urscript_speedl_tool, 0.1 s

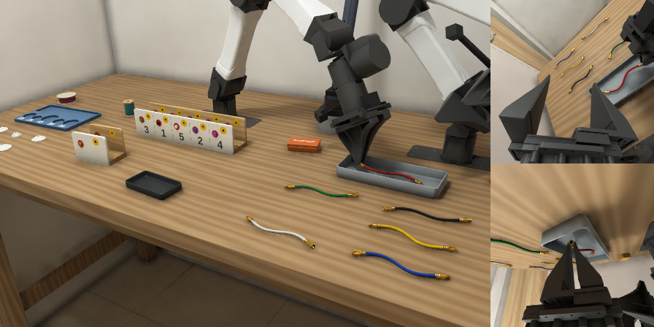R 210 427 907, 28 86 -43, 82 2 58, 7. L 349 295 816, -66 44 -61, -24 64 73, 75. Camera 459, -2 43 90, 100 5 0

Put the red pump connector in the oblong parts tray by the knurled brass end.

speedl(in_tool([0.006, 0.000, 0.033, 0.00, -0.11, 0.01]), a=5) # right
rq_move(255) # right
speedl(in_tool([0.000, 0.000, 0.000, 0.00, 0.00, 0.00]), a=5) # left
rq_move(0) # left
